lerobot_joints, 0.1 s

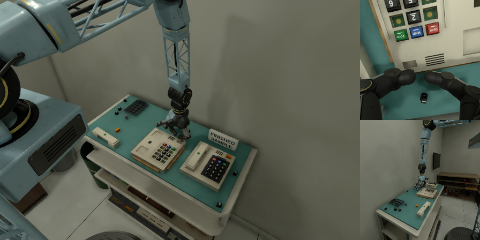R joints 18 74 1 98 2 8 -86, 633 -177 62, 0 2 -100, 41 91 2, 13, tips 0 -19 158, 30 124 157, 0 17 161, -30 124 157. Torso joints 904. Base. Camera -98 -452 896, 69 25 -68, 37 -93 3
{"j1.pos": 18.4, "j2.pos": 74.1, "j3.pos": 0.9, "j4.pos": 97.8, "j5.pos": 2.3, "j6.pos": 8.2, "j7.pos": -86.3, "grip.pos": 9, "thumb_x.pos": 0.0, "thumb_y.pos": -19.2, "thumb_z.pos": 158.0, "index_x.pos": 30.3, "index_y.pos": 124.1, "index_z.pos": 157.0, "middle_x.pos": 0.0, "middle_y.pos": 17.4, "middle_z.pos": 160.6, "ring_x.pos": -30.3, "ring_y.pos": 124.0, "ring_z.pos": 157.2, "t1.pos": 903.9, "forward.pos": 0.0, "left.pos": 0.0, "turn_left.pos": 0.0}

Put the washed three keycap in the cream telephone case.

{"j1.pos": 15.3, "j2.pos": 76.5, "j3.pos": -2.3, "j4.pos": 88.6, "j5.pos": 9.4, "j6.pos": 15.3, "j7.pos": -85.2, "grip.pos": 9, "thumb_x.pos": 0.0, "thumb_y.pos": -19.1, "thumb_z.pos": 158.0, "index_x.pos": 30.3, "index_y.pos": 123.9, "index_z.pos": 157.3, "middle_x.pos": 0.0, "middle_y.pos": 17.5, "middle_z.pos": 160.5, "ring_x.pos": -30.3, "ring_y.pos": 125.0, "ring_z.pos": 157.2, "t1.pos": 905.8, "forward.pos": 0.0, "left.pos": 0.0, "turn_left.pos": 0.0}
